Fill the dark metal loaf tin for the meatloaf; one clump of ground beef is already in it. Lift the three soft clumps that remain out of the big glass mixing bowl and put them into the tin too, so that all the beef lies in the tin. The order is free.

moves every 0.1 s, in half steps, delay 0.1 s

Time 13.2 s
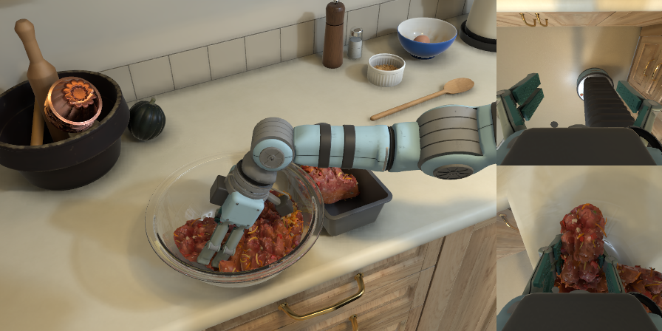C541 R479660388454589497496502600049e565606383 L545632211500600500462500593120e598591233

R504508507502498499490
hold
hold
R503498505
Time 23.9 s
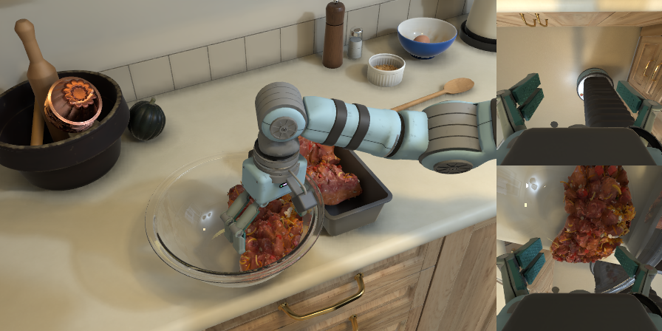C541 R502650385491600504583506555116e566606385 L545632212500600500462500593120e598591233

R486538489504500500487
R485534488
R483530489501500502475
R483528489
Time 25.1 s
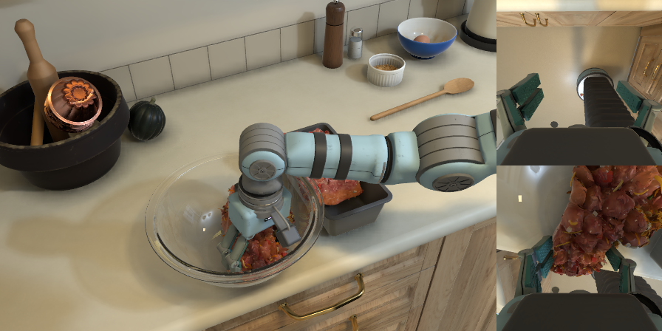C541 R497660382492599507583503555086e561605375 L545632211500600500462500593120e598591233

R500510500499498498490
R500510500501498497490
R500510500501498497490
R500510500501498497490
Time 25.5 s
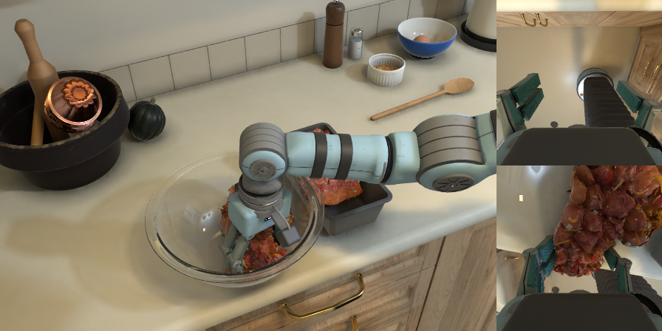C541 R497660381492599506583504555078e561605375 L545632211500600500462500593120e598591233

R501510502502498499490
R503504501502498499490
R503492501499498498490
R501476502499500498490
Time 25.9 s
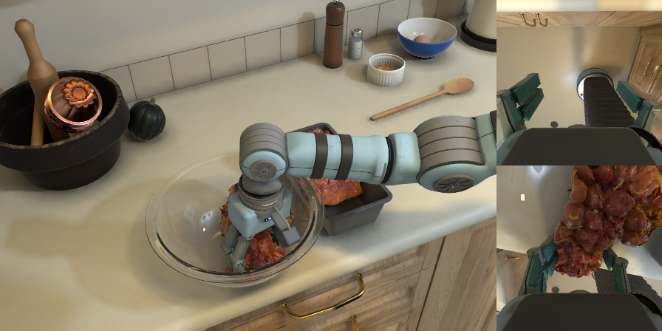C541 R497660381491599507583504555071e562605376 L545632211500600500462500593120e598591233

R499458503500500500490
R499440503497494504490
R504428503495484507490
R505424502493476508490
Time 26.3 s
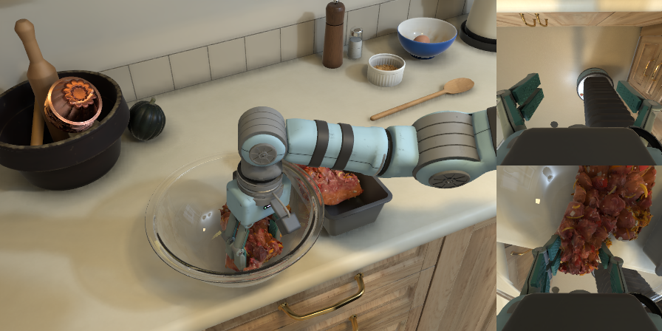C541 R497652381491599505582505557061e562604378 L544632212500600500462500593120e598591233

R505428502493468508490
R506430504494464510490
R508432507495464512490
R516440510494464510490
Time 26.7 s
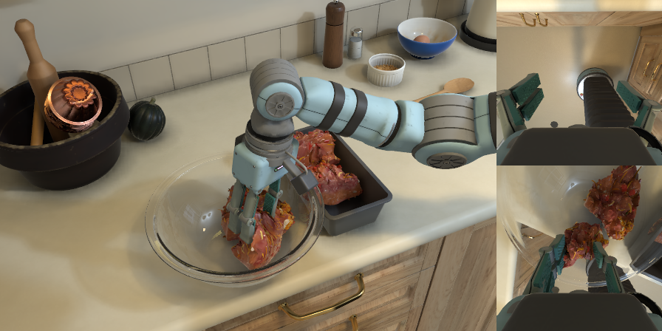C541 R498637382483598498567514573047e564602385 L545632212500600500462500593120e598591233

R525450514496462509490
R537464524498460505490
R545480531500460500489
R552492536502462495500
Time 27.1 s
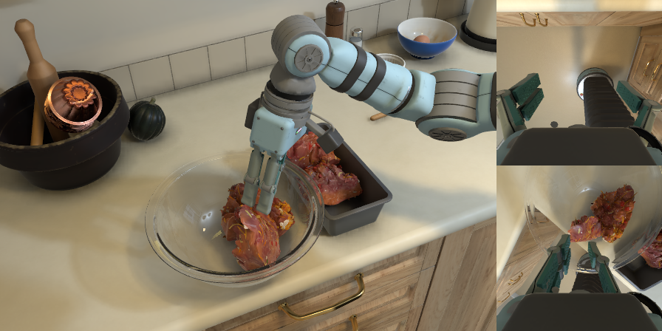C541 R503626385477597490543519588028e568599397 L545632211500600500462500593120e598591233

R559498540504462494500
R561500541505462488500
R561500541506462486500
R559500540505464484500
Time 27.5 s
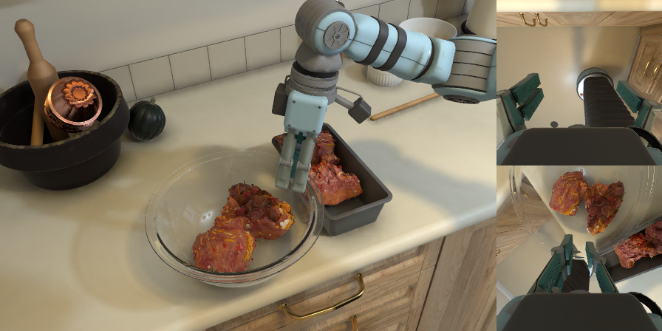C541 R514625393484598488518515597022e578593410 L545632212500600500462500593120e598591233

R558502538506464481500
R558504538505464479500
R557508536504466478500
R554512535504466478500
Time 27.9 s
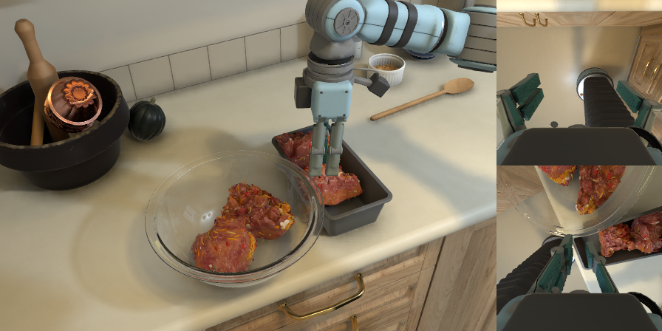C541 R526626401498599490493510599022e584586418 L545632212500600500462500593120e598591233

R553514533504466478500
R550516533503470480500
R547518530503472483500
R532512519503480489500
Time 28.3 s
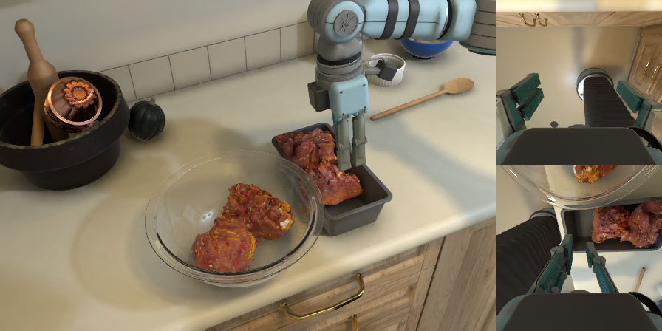C541 R537629408514599494471510595022e587580421 L545632212500600500462500593120e598591233

hold
hold
hold
R498500501498500501516
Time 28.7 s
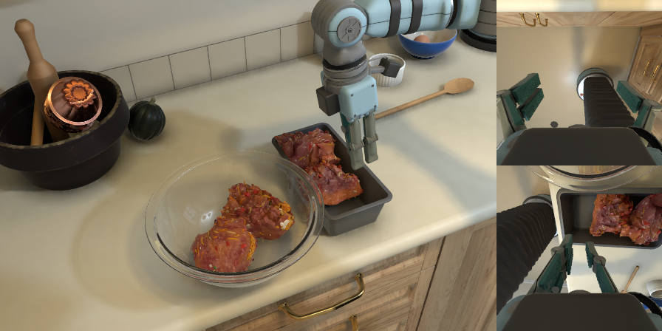C541 R541631410519598497463510592022e589576423 L545632212500600500462500593120e598591233

R478498500499498507500
R452496498500498518540
R423496490500496527537
R402498489501494533540
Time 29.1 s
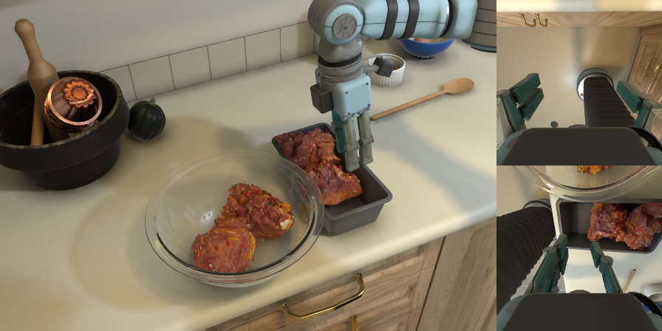C541 R536630410514599496462509592049e587582421 L545632212500600500462500593120e598591233

R387502486504494534527
R382510489507494530531
R384516488509494522500
R391520489513494516514
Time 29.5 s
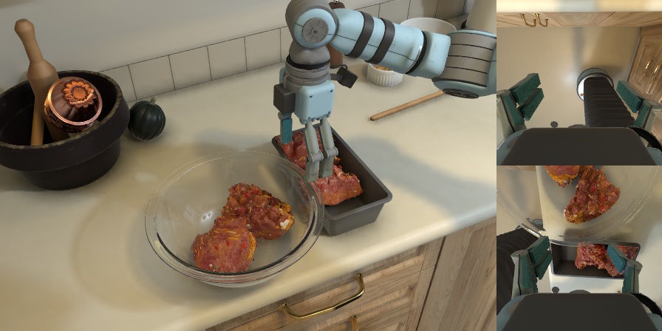C541 R514631408493600496457501590102e575593407 L545632212500600500462500593120e598591233

R413516488514496511500
R440510493513498507500
R467504497509498504500
hold
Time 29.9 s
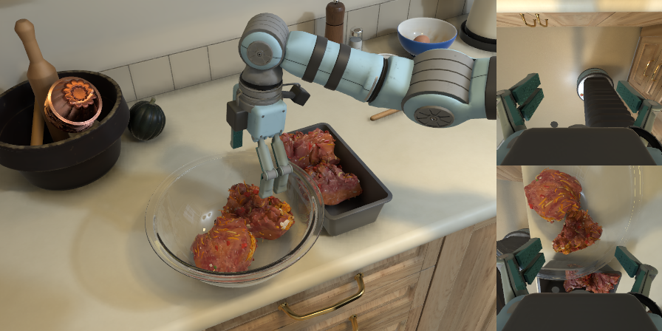C541 R496635406488599501454494588116e560589390 L544632211500600500462500593120e598591233

hold
hold
hold
hold
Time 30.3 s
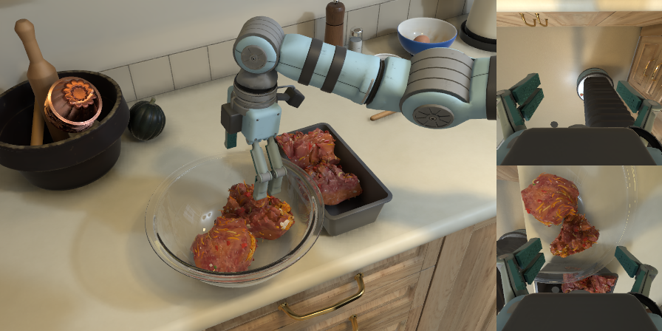C541 R495635406487599503453491588116e559588389 L545632212500600500462500593120e598591233

R500520500502506499500
R503542501502512499500
R505560502502518499500
R509570500502522499500
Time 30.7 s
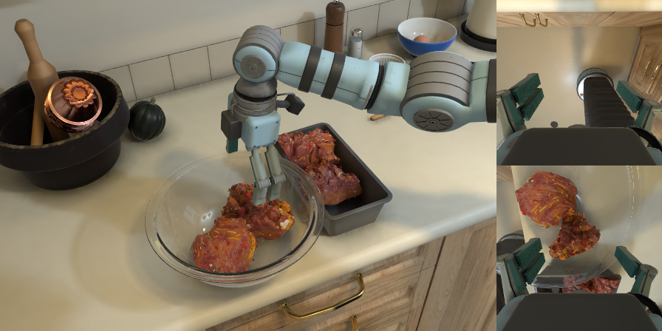C541 R495639406487599505457490590116e559590388 L545632211500600500462500593120e598591233

R508566494502516499500
R511566481498506496494
R506558481495502496500
R506542481495500496492
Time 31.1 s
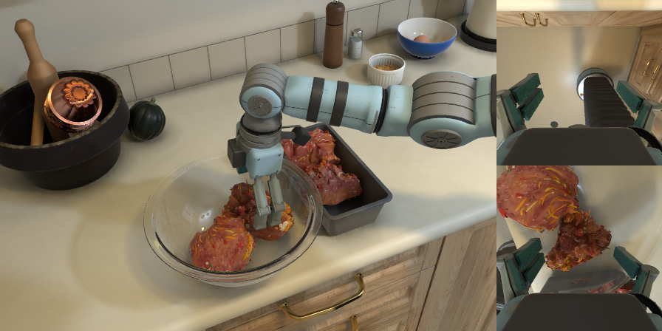C541 R496652405489599509467488594115e561596386 L545632211500600500462500593120e598591233

R509534482
R511528481497500499493
R511526481
R508524485499500498490
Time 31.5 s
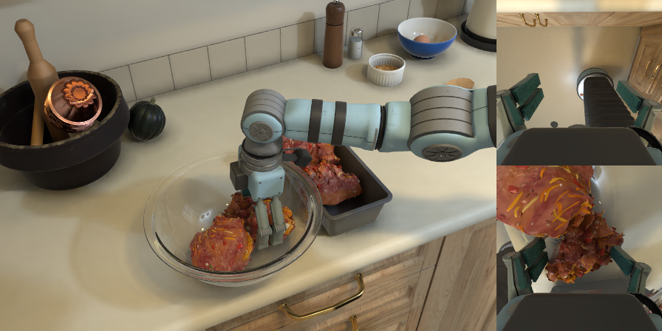C541 R497660401490599508467489594104e562600384 L545632212500600500462500593120e598591233

R504518491498500496490
R502512499498500496490
R501510502499500498490
R502508504500500500490
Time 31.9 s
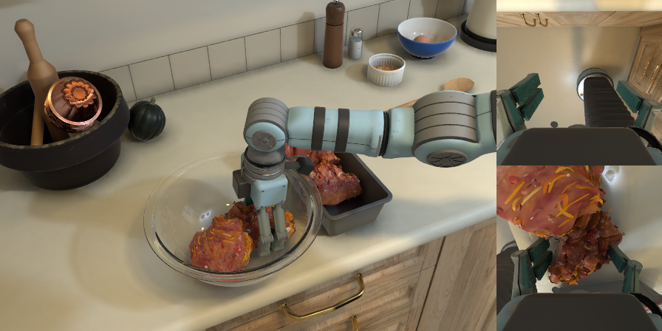C541 R498661399491599508467490594095e562601383 L545632211500600500462500593120e598591233

R502508504500498500490
R500508504500498500490
R500506504502498499490
R500504504502498499490
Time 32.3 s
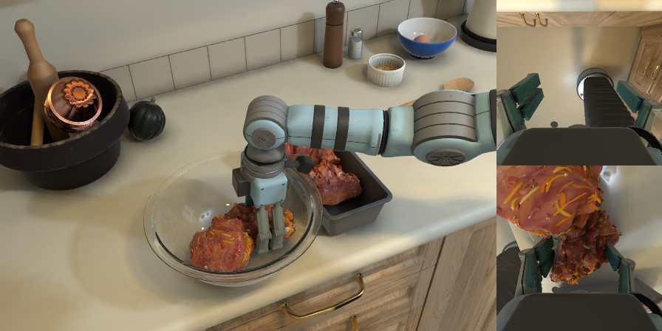C541 R498661399491599507468491594084e562601384 L545632211500600500462500593120e598591233

R501504502500498500490
R501506502500498500490
R501506502500498500490
R500506500499500498490
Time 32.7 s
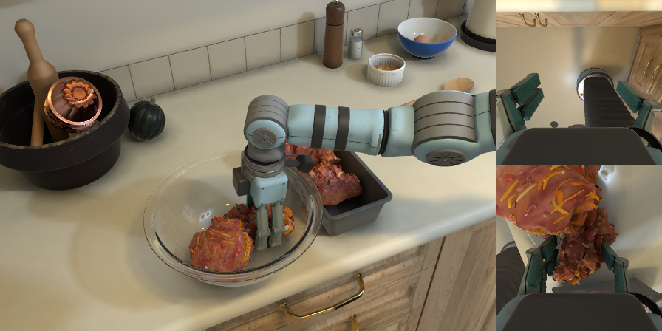C541 R498660400491599508468490594072e563601384 L545632212500600500462500593120e598591233

R500506500499500498490
R500506500499498498490
R500506500497498499490
R502506499498500501490
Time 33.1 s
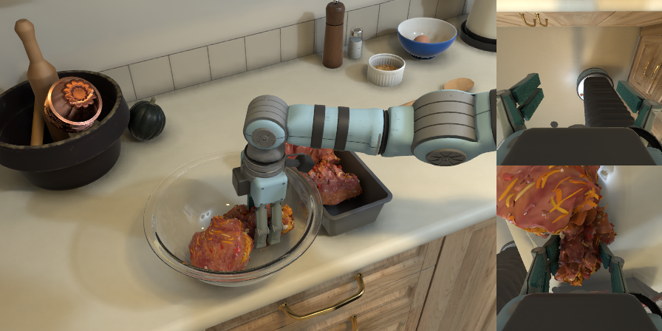C541 R498660400491599508467489594063e562601384 L545632211500600500462500593120e598591233

R502506499500500500490
R500506500499498498490
R500506500499498498490
R500506500499500498490
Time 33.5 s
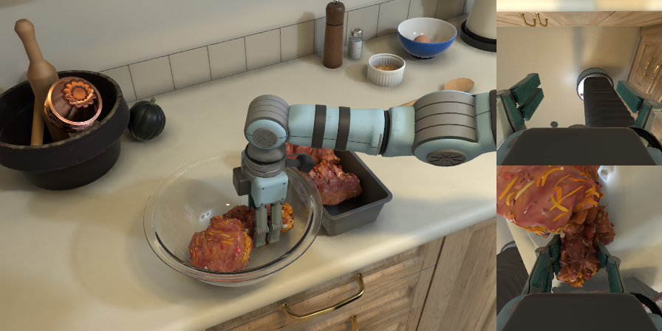C541 R498660399491599508467490594056e562601384 L545632211500600500462500593120e598591233

R500506500500500500490
R500506500500498500490
R500506500499498498490
R500508500499500498490
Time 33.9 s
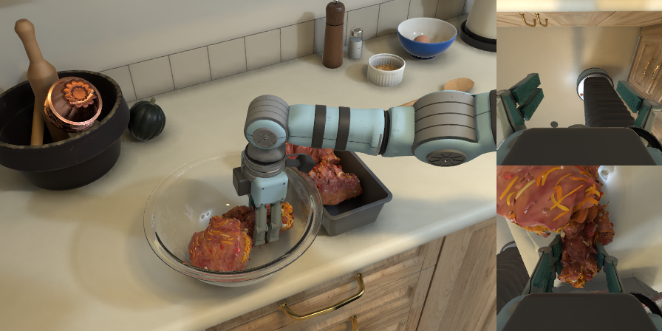C541 R498660399491599508467489594050e563601384 L545632211500600500462500593120e598591233

R500508500500500500490
R500506500500498500490
R500506500497498499490
R500508500497500499490
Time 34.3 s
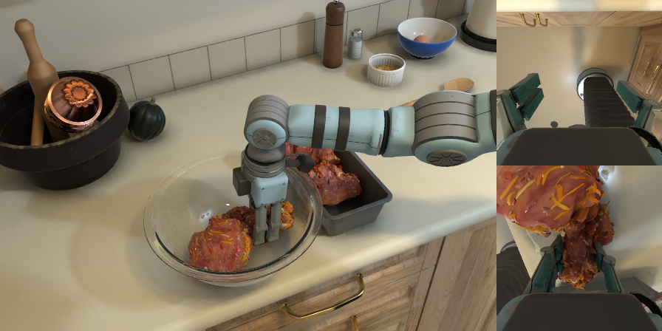C541 R498660399491599508467489594045e563601384 L545632211500600500462500593120e598591233

R498508501500500500490
R500506500500498500490
R500506500500498500490
hold
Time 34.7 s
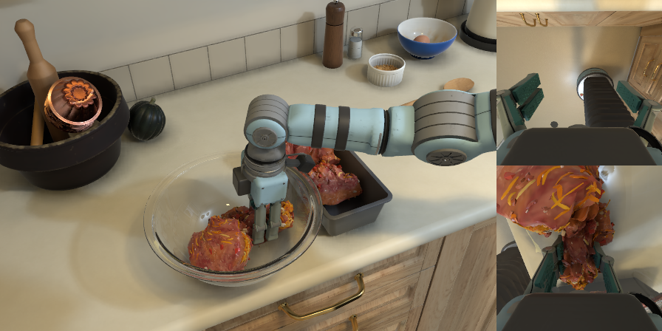C541 R498660399491599507468490594042e563601384 L545632211500600500462500593120e598591233

R501506502
R501496502
R501486502499500498490
R498472501
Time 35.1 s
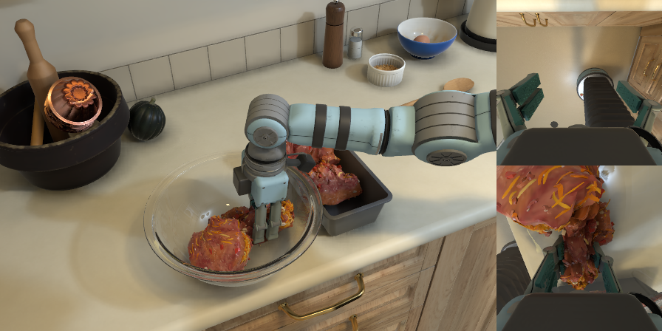C541 R498660399491599507467490594040e563602385 L545632211500600500462500593120e598591233

R500454500498500501490
R502434499497498504490
R504418498496498506490
R506400499493498508500
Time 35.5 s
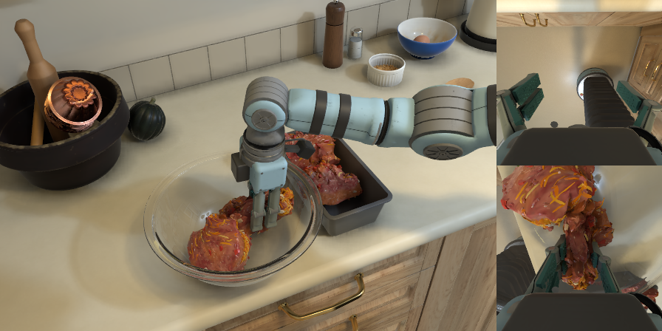C541 R498652400490599506467491594034e563600387 L544632212500600500462500593120e598591233

R512396501489498510490
R530404507488496511500
R554422513488496506500
R580452520491496496500
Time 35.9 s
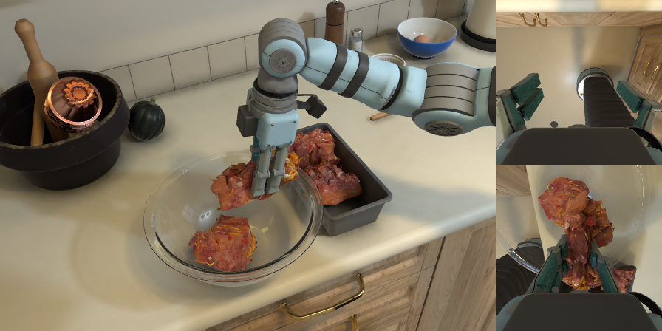C541 R501631400483598501466494594031e567596397 L544632211500600500462500593120e598591233

R598480524494496485490
R604498523500496473500
R604508523501496463500
R594514521503498462500
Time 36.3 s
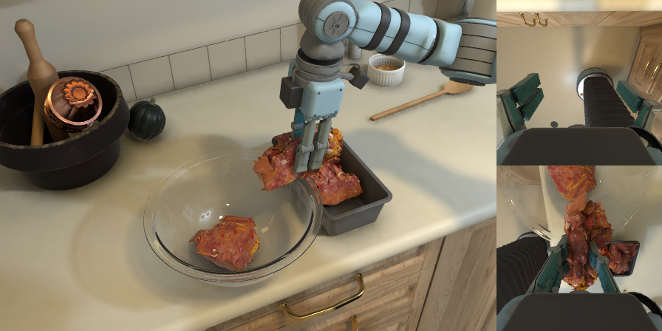C541 R520626404490599498464498593029e581589415 L545632212500600500462500593120e598591233

R586518519506498463500
R571518515505498470490
R551514512503498480500
R529508508503500489500
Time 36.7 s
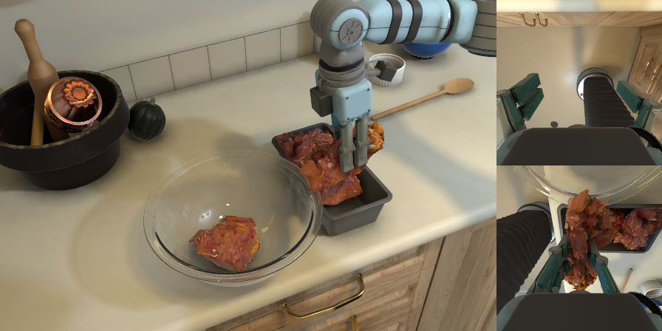C541 R537630408514599502462504593028e587581421 L545632211500600500462500593120e598591233

R513500503502500495500
hold
R502498499
R502502499500500500504
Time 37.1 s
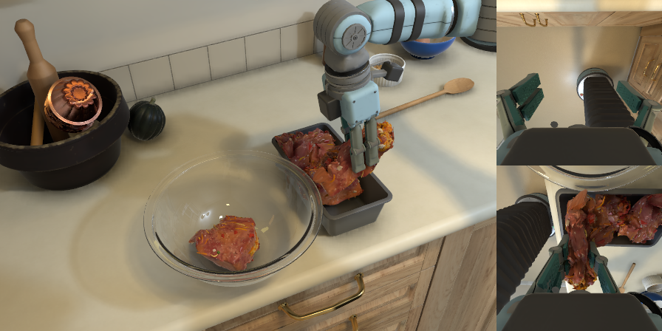C541 R541631409519598503462504593027e588579422 L545632212500600500462500593120e598591233

R502520499503500501500
R503542501507500501500
R503564501508498503500
R502572499507498505500
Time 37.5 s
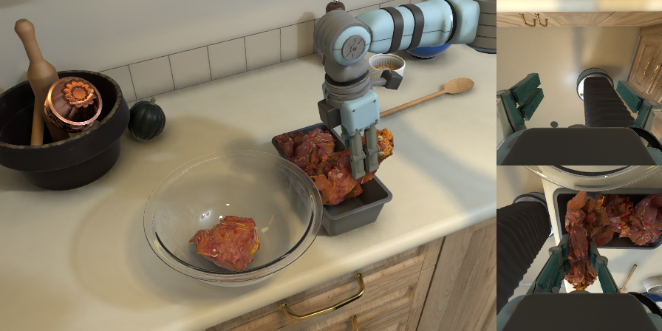C541 R541636409519598505462503593027e588583421 L545632212500600500462500593120e598591233

R500562500505500506500
R500546500504500507500
R499540498503500505500
R497540499502500504500
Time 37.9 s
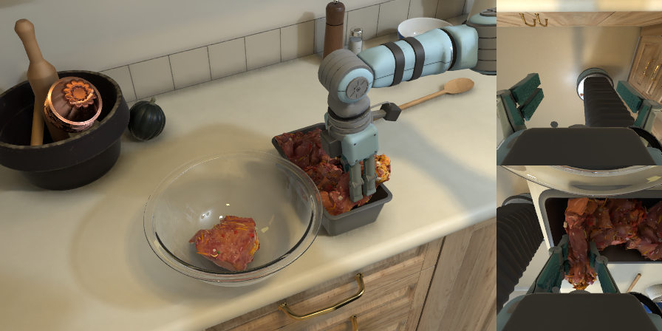C541 R541649409515598509462498592027e590590420 L545632212500600500462500593120e598591233

R498540501
R497540504499500503520
R496526509499500503500
R494510514
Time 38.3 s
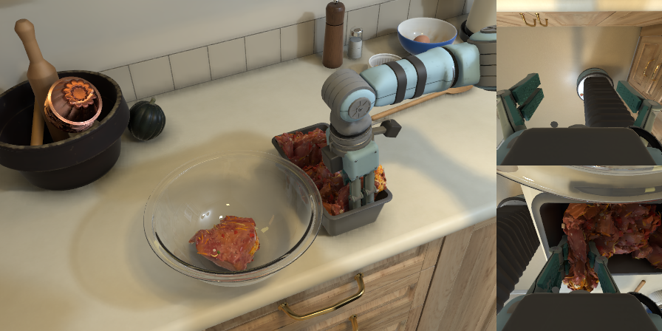C541 R541656409514599510461496592027e591596418 L545632211500600500462500593120e598591233

hold
R496506509
hold
hold
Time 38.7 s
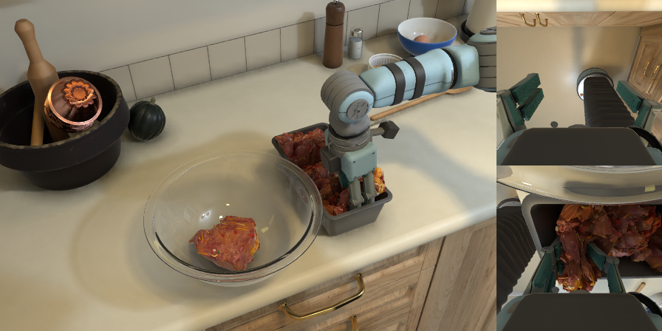C541 R541657410513599510462496592045e591596418 L545632211500600500462500593120e598591233

hold
hold
R499486503
R496466502501500497500
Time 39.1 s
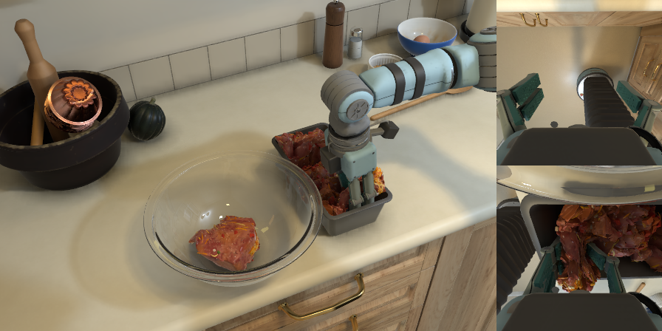C541 R541657410513599510462496592045e591596418 L545632211500600500462500593120e598591233

R496442500500500496500
R495422498500502496507
R496410497499512498500
R493406495496522502516
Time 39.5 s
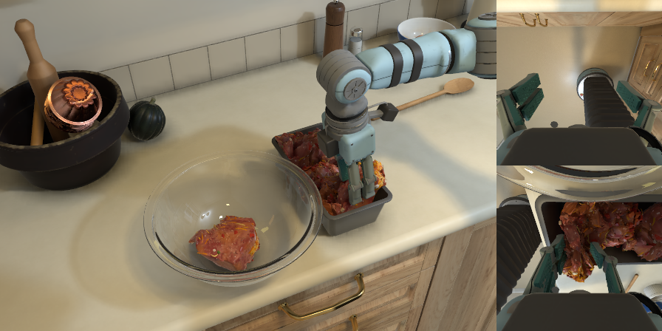C541 R539646410515598510462496592049e589590420 L544632212500600500462500593120e598591233

R478424491496526509500
R461450486495526516510
R444476479493526522500
R430494473490524525509
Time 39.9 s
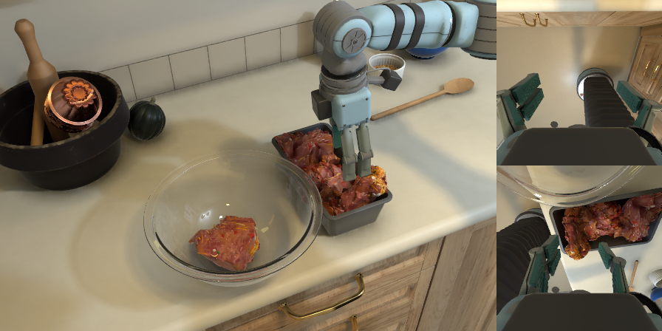C541 R535630408509599505479497598072e586583420 L545632211500600500462500593120e598591233

R422502470493524526500
R419502469494526528512
R413500466496528527500
R408500464498528521514
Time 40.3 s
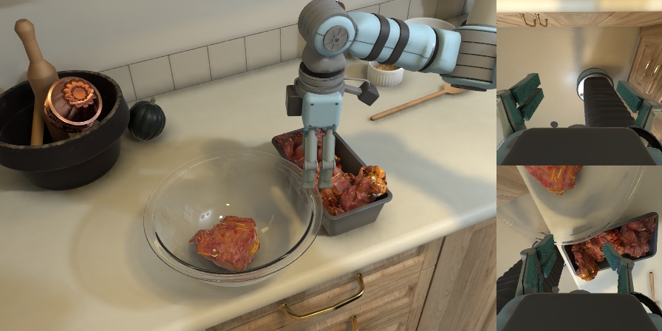C541 R519630403492600499498501600088e579593412 L545632212500600500462500593120e598591233

R402502462498530519500
R401506461501532515514
R405510463503532514500
R410516465505532513508
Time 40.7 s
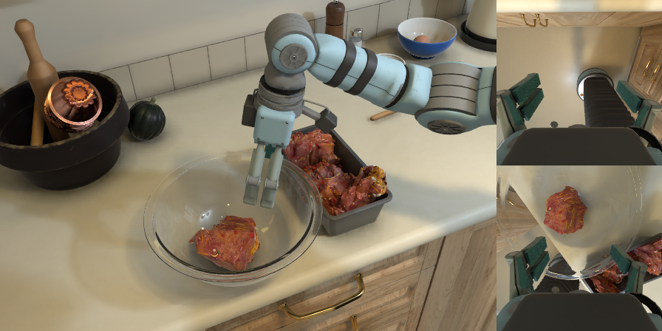C541 R499631395481598500520504598109e565597394 L545632212500600500462500593120e598591233

R429516471505524513500
R450512481504516512500
R474506493
R492500497
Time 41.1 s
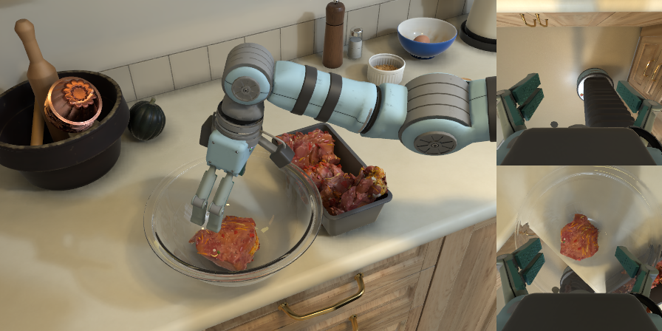C541 R484635389476597505537504593117e556591379 L544632211500600500462500593120e598591233

R498498501
R498500501501500502500
R500500500
R499502498
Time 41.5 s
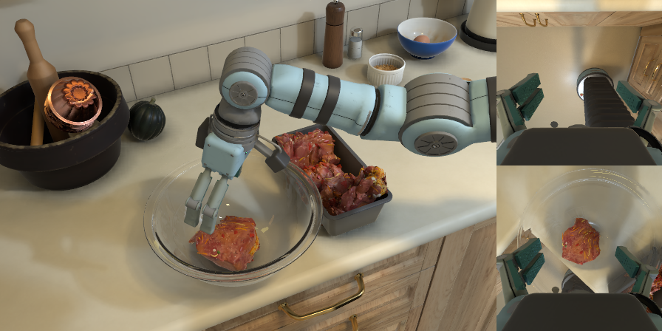C541 R483635389474596506537504593117e556591378 L545632212500600500462500593120e598591233

R500518500501500502500
R500538500500500504500
R501558502
R501570502500500504500
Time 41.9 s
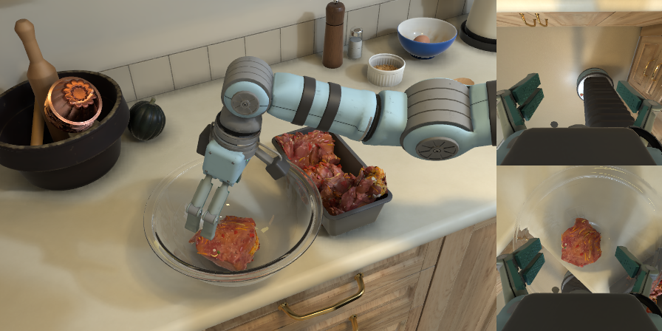C541 R483639389473596506537505593117e557594379 L545632211500600500462500593120e598591233

R500566500501500506500
R500556500
R500548500
R500540500502500504500
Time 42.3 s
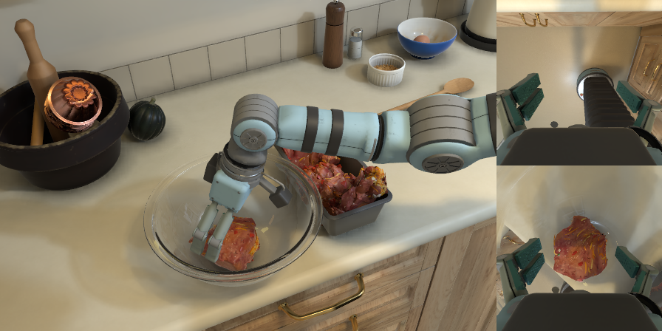C541 R483653389470595506537505593117e559599378 L545632212500600500462500593120e598591233

R501536502
R501532502
R501528502
R503526501498500501470
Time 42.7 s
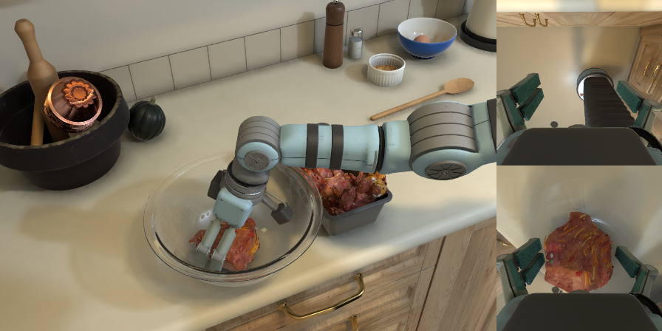C541 R483661390469595507537505593117e560601377 L545632212500600500462500593120e598591233

hold
R504502500502500499460
R502496499502500499460
R502494499500500500490
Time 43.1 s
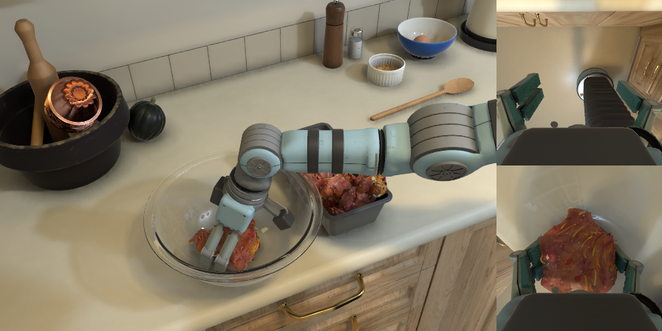C541 R483664390469595506537506593089e560601377 L545632211500600500462500593120e598591233

R504496498500500500490
R504496498500500500490
R502494499500500500490
R504494498500500500490
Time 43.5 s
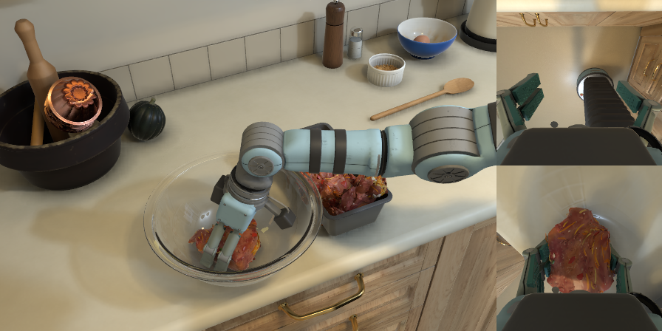C541 R484662389469595506537506593075e561603378 L545632212500600500462500593120e598591233

R502496499500500500490
R500498500500500500490
R500498500502500499490
R500500500502500499490
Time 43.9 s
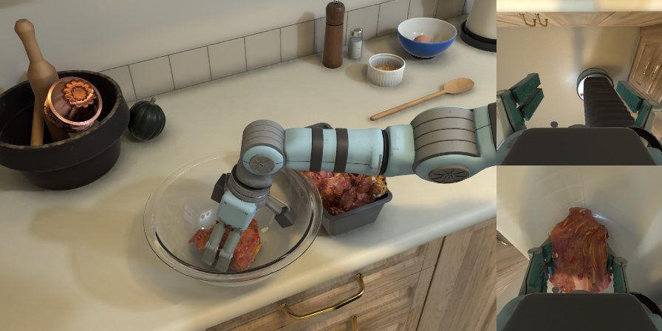C541 R484661389469595506537506593070e562603378 L545632212500600500462500593120e598591233

R500500500500500500490
R502502499500500500490
R503502501500500500490
R500502500500500500490
